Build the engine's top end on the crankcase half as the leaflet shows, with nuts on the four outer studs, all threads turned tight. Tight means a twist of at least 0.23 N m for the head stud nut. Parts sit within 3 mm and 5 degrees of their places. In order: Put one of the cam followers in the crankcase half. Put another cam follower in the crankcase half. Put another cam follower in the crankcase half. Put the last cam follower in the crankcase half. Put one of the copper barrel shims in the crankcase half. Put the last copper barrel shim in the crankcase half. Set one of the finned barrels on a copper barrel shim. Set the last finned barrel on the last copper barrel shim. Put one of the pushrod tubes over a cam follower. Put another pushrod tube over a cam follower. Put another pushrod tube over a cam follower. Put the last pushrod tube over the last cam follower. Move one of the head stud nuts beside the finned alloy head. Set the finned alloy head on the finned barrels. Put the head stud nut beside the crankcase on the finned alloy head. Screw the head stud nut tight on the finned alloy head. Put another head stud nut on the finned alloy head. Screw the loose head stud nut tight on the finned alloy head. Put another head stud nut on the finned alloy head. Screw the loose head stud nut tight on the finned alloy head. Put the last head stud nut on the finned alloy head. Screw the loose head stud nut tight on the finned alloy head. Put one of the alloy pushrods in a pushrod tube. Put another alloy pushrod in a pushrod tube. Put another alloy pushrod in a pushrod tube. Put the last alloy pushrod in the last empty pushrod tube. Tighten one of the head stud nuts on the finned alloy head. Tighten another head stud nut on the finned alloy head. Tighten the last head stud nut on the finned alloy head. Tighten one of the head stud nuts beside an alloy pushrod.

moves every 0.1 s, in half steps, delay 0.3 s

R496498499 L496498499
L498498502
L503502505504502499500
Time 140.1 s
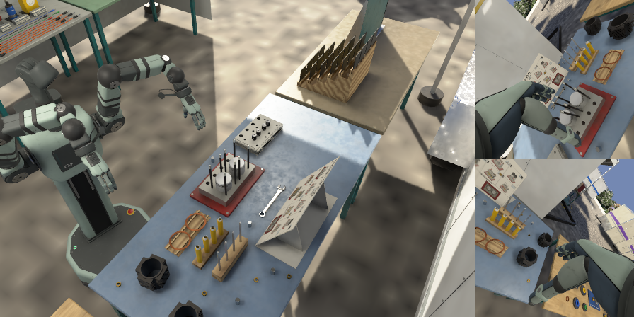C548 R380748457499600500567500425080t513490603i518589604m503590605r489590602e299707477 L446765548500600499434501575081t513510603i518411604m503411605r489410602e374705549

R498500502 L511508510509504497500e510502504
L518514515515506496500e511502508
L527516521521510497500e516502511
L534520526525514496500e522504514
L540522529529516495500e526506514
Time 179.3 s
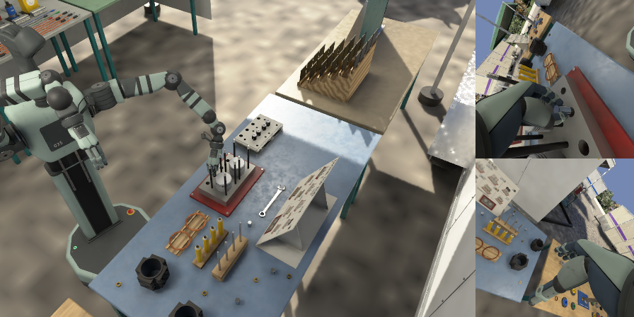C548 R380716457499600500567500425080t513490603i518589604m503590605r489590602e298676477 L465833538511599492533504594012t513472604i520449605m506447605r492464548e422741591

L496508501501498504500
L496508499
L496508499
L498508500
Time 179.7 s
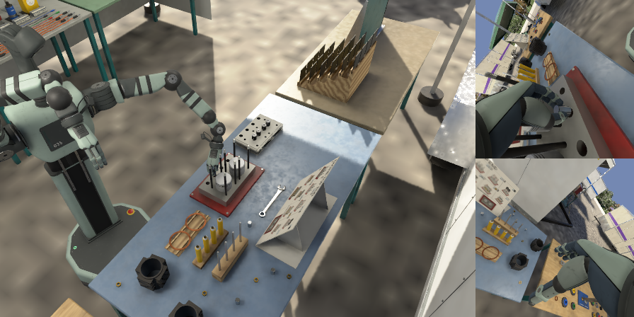C548 R381716457499600500567500425080t513490603i518589604m503590605r489590602e298676477 L465834538509599493533504594012t513472604i520449605m506447605r492464547e423742590

L496512499t500492498m499504499
L496508499t500490497
Lt500489497m500505499
Lm500505498
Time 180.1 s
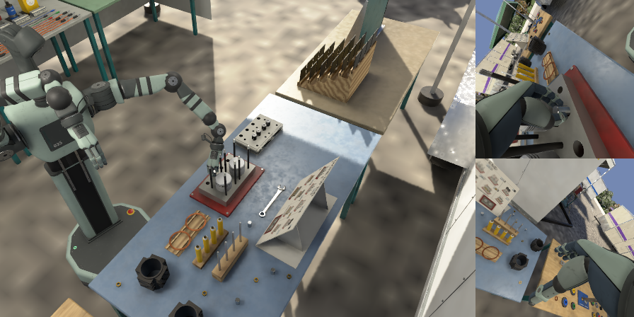C548 R380716458499600500567500425080t513490603i518589604m503590605r489590602e298676477 L465836538509599493533504594012t512473604i520450604m505448605r492464547e423743589

Lt502489497
hold
L494490499
L492482497
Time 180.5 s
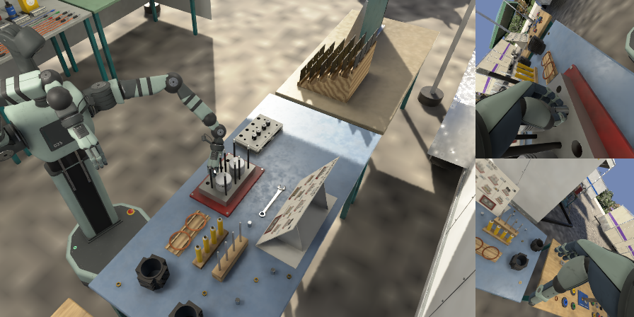C548 R381716457499600500567500425080t513490603i518589604m503590605r489590602e298676477 L465837538509599493533504594011t511473604i520450604m505448605r492464547e423743589

L488486490497500493500t500491497m500504498r500499499
L480494485496500489500t500494498
L479496482494500489500
L478498484493500491500
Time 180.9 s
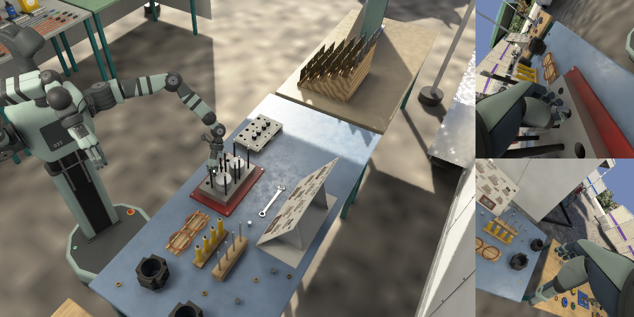C548 R381716457499600500567501425080t513490603i518589604m503590605r489590602e298676477 L464835537511599492533504594011t512472604i520449605m505447605r492464547e422742591

L486502489495500493500i500502500r500501501
L493506495t500495499i500501500m500503499
Lt500498500m500501500r499500500
L498500500t500501500i500500499m500499500r500499499
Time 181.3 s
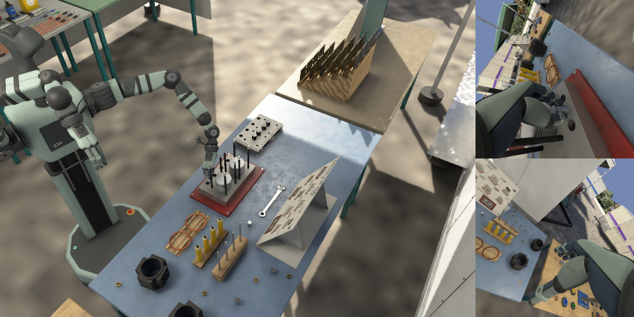C548 R380716457499600500567500425080t513490603i518589604m503590605r489590602e298676477 L461835534518598488533506594012t512472604i520449605m505447605r492463547e421742594

Li500499500
Lt500501500i500498500m500499500
Lt500501500m500499500
Lt500503500i500497500m500497500
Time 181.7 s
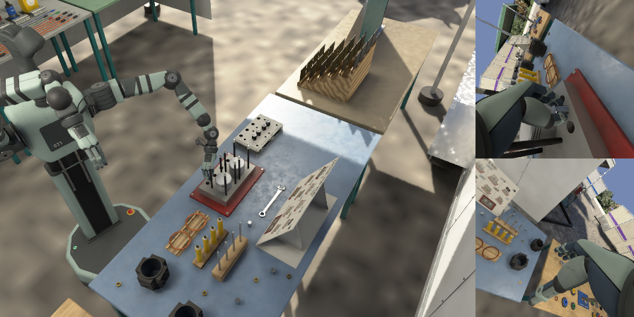C548 R381716457499600500567500425080t513490603i518589604m503590605r489590602e298676477 L461836533518598488533506594014t512474604i520449604m505446605r491463546e421742594

Lt500505500i500495500m500496500r500501503
Lt501505500r500503505
Lr500502506
Li500498501r500502505
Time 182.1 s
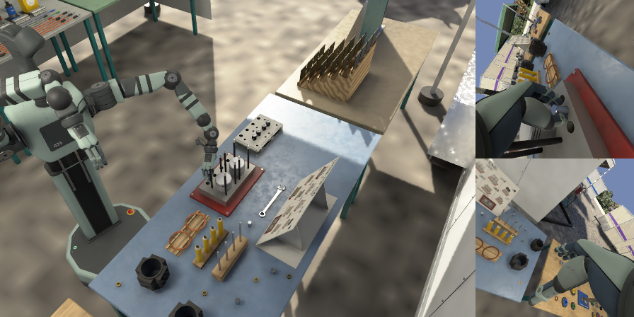C548 R381716457499600500567500425080t513490603i518589604m503590605r489590602e298676477 L461836533518598488533506594020t512476604i520445605m505443605r492463547e421742594

Lr500501504
hold
Lr500500502
hold
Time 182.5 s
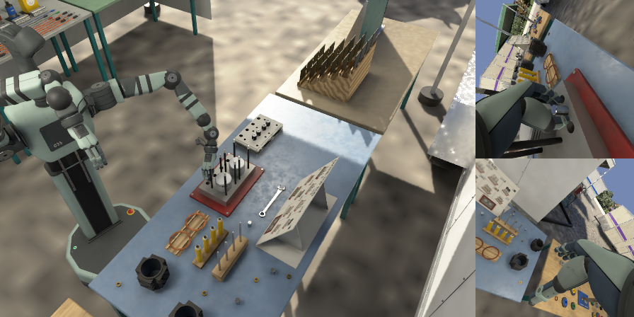C548 R380716457499600500567500425080t513490603i518589604m503590605r489590602e298676477 L461836533518598488533506594026t513480604i520441606m505441605r492467554e421742594

hold
L496488499t500501500i500499500m500499500
L496480499
L496478501
L496480501t500501500
L496480501
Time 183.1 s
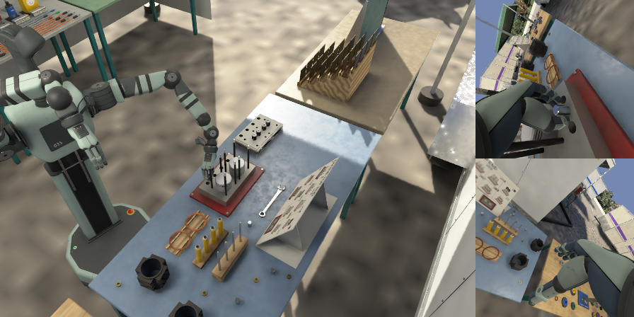C548 R381716457499600500567500425080t513490603i518589604m503590605r489590602e298676477 L461834533518598488533506594027t513480604i520441606m505441605r492466556e421741595

L496480501
L498486500
hold
hold
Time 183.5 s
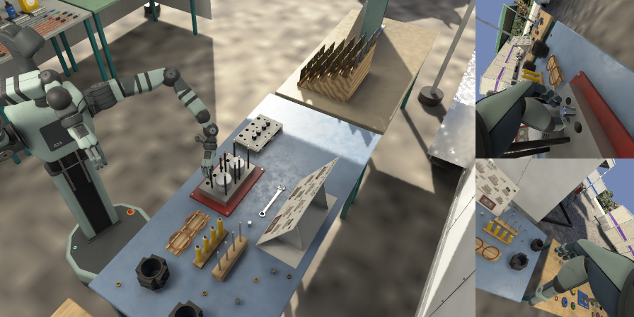C548 R380716457499600500567500425080t513490603i518589604m503590605r489590602e298676477 L461830533518598488533506594028t512481604i520440606m505440605r492466556e420740597

hold
L498508500
L498518500
L498520502500502500500
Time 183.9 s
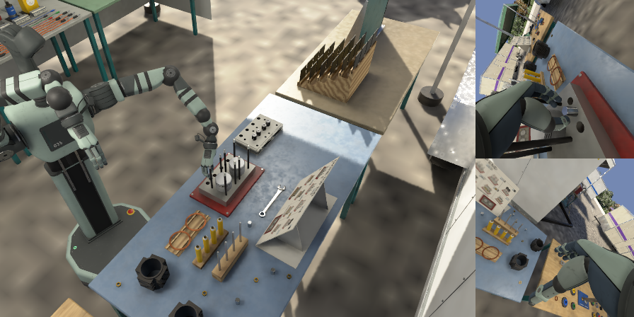C548 R381716457499600500567500425080t513490603i518589604m503590605r489590602e298676477 L461830533518598488533506594028t512481604i520440606m505440605r492466556e420739597

L498516500
L496508499
hold
L496498501
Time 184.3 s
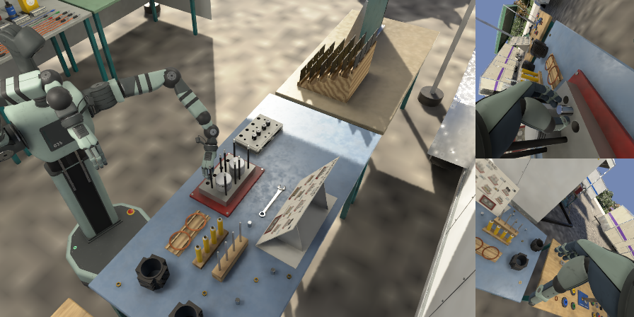C548 R381716457499600500567500425080t513490603i518589604m503590605r489590602e298676477 L461834533518598488534506594028t512481604i520440606m505440605r492466556e421741594

Lt500498500i500503500m500502500
Lt500495500i500507500m500505500
Lm500505500
Lt500496500i499507500m500505500
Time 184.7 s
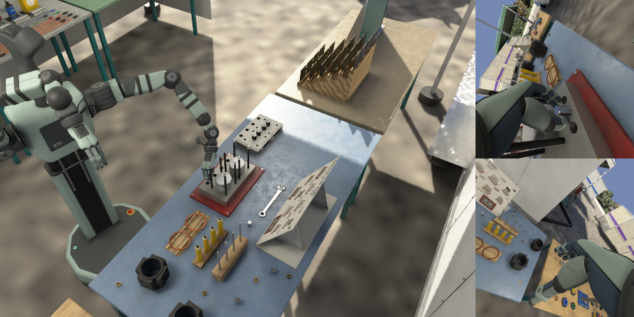C548 R380716457499600500567500425080t513490603i518589604m503590605r489590602e298676477 L461834533518598487534506594027t512481604i520441606m505441605r492466556e421741594

Lt500496500m500505500
Lt500496500m500505500
Lt500496500
Lt500497499i500504499m500501499
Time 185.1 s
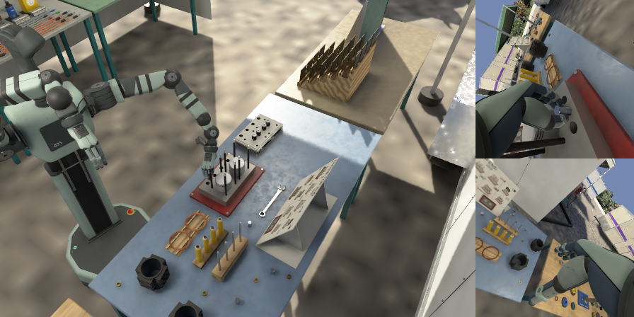C548 R381716457499600500567500425080t513490603i518589604m503590605r489590602e298676477 L461834533518598487534506594015t513475604i520449606m505447605r492466556e421741594

Lt501493498i500506498m500503498r500500498
Lt501490496i499507497m500505497
L498496502i499506498r500500497
L498486500t500493498i499504499m500503499e499500506
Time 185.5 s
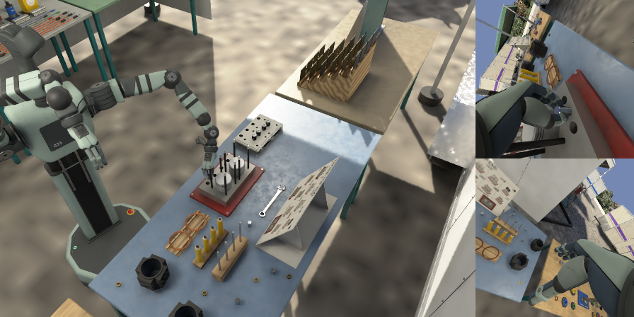C548 R380716457499600500567500425080t513490603i518589604m503590605r489590602e298676477 L461834533518598487534506594012t513474605i520451606m505448605r492466555e421741594

L498476500r500500498e496498512
L496474501r500500498
L494476501r500500498
L496486499
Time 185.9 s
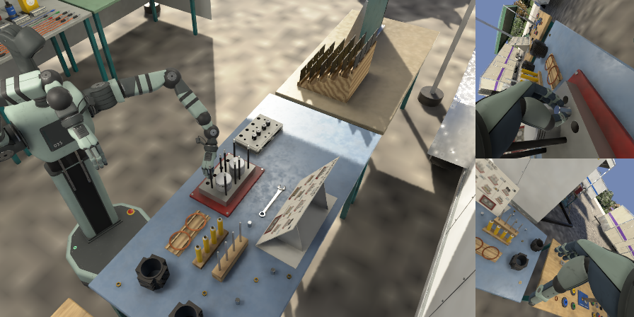C548 R381716457499600500567500425080t513490603i518589604m503590605r489590602e298676477 L461832533518598487534506594012t512474604i520451606m506449605r492466552e421741596

L498494500t501493498r500500498
hold
hold
L506504511503500505500r500499499
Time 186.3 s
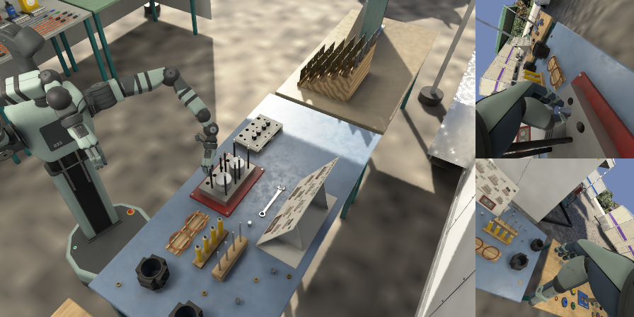C548 R380716457499600500567500425080t513490603i518589604m503590605r489590602e298676477 L461829533518598488534506594012t512474604i520451606m506449605r492466550e420740597

L517510521507500507500
L519512521507500509500
L515510519505500507500
L506504513t502493498r500499499
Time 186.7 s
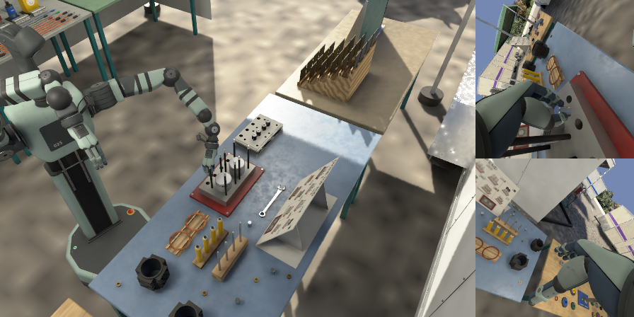C548 R380716457499600500567500425080t513490603i518589604m503590605r489590602e298676477 L463831535515598490534504594012t512474604i520451606m506449605r492466549e421740594

hold
L498496502500500500500
hold
L496498499
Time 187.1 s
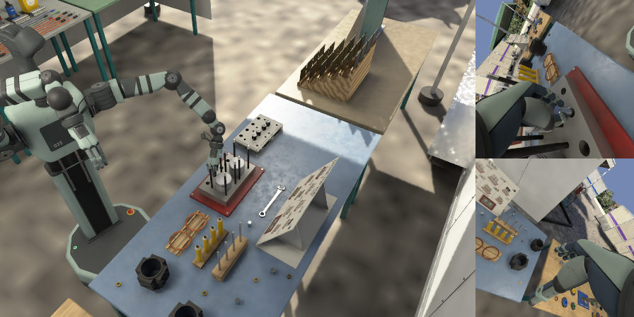C548 R381716457499600500567501425080t513490603i518589604m503590605r489590602e298676477 L465833538512599492534504594012t513474604i520451606m506449605r492465548e422741592

hold
L496500499500498498500
L496500499503498496500
hold
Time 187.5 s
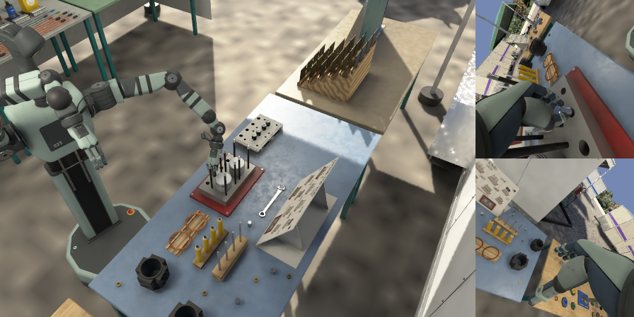C548 R381716457499600500567500425080t513490603i518589604m503590605r489590602e298676477 L465833538511599492534504594012t513474604i520451606m506449605r492464548e422741591

hold
L496498501
hold
hold
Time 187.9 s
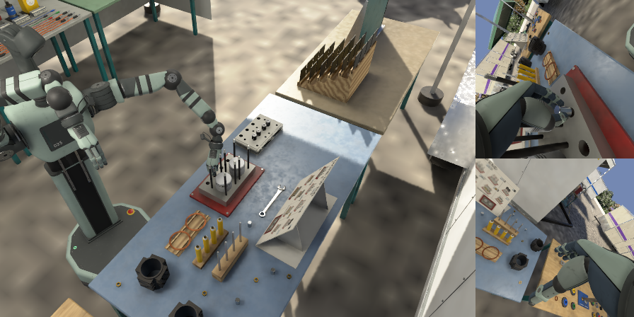C548 R380716457499600500567500425080t513490603i518589604m503590605r489590602e298676477 L465833538513599493533502594012t513474604i520451606m506449605r492464548e422741592

L498504502
L497510504498502498500
L496512501
L496512499
L498508500
hold
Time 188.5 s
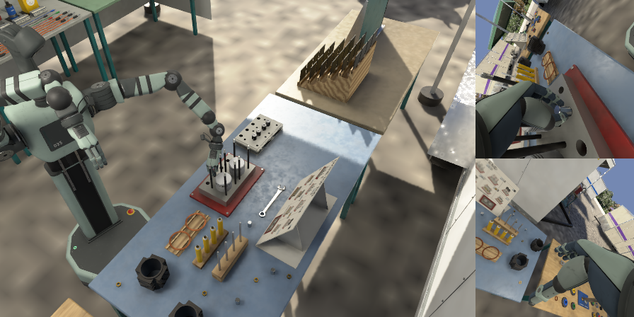C548 R380716457499600500567500425080t513490603i518589604m503590605r489590602e298676477 L465835538513599493534503594011t513474604i520451606m506449605r492464548e422742591

Lt500494498
L496496501
Lt500495499i499503499m500502499
Lt500498500i500501500m500501500
